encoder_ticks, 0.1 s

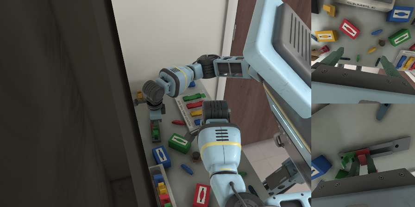R joints 69 53 -45 96 64 -98 36, 503 -372 41, 1 -1 -100, -9 -100 1, 20. L joints 113 2 -83 104 -89 97 -78, 359 -69 189, 0 0 -100, 0 -100 0, 110. Torso joints 429. Base. Camera 599 478 1012, -9 -71 -70, -98 18 -6
2829,2647,1533,3137,2779,938,2455,20,3335,2074,1103,3230,1031,3150,1156,110,429,0,0,2048

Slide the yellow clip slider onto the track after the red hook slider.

2833,2650,1536,3140,2783,932,2455,20,3335,2074,1103,3230,1031,3150,1156,110,429,0,0,2048
